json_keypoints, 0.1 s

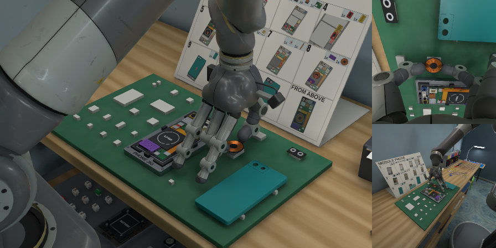R 572 129 30, 0 0 -100, -100 -9 0, 32, tips 0 -30 158, 30 118 162, 0 26 160, -30 119 162. Base. Camera -72 -533 692, 52 65 -55, 77 -63 -2
{"arm": {"points": [572.0, 128.7, 150.2, 597.8, 131.2, 30.2, 546.1, 126.5, 30.2], "thumb": [0.0, -29.6, 157.8], "index": [30.3, 118.5, 162.4], "middle": [0.0, 25.6, 159.9], "ring": [-30.3, 118.5, 162.3]}, "base": [0.0, 0.0, 0.000]}

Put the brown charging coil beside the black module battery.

{"arm": {"points": [561.0, 141.8, 165.3, 585.4, 141.2, 45.3, 536.5, 142.8, 45.3], "thumb": [0.0, -28.9, 157.4], "index": [30.3, 119.0, 161.7], "middle": [0.0, 24.2, 159.4], "ring": [-30.3, 119.1, 161.7]}, "base": [-0.1, 0.0, 0.000]}
